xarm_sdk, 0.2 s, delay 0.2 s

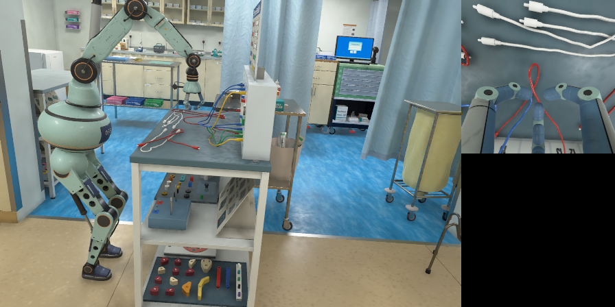R 475 93 940, 0 0 -100, 43 90 0, 21, tips 0 -19 132, 15 10 132, -16 10 133. Base. Camera 658 -1708 1336, 2 94 -33, 100 0 7
arm.set_servo_cartesian([474.8, 92.7, 940.0, 179.8, -0.1, 154.8])
arm.set_gripper_position(124)
arm.move_thumb(0.0, -18.6, 132.4)
arm.move_index(15.3, 9.5, 132.5)
arm.move_middle(-15.8, 9.7, 133.0)
base.move(0.0, 0.0, 0.0)

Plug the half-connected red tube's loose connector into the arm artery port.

arm.set_servo_cartesian([481.7, 99.8, 920.9, 179.5, 0.2, 177.0])
arm.set_gripper_position(126)
arm.move_index(15.4, 9.6, 132.4)
arm.move_middle(-16.0, 9.7, 133.1)
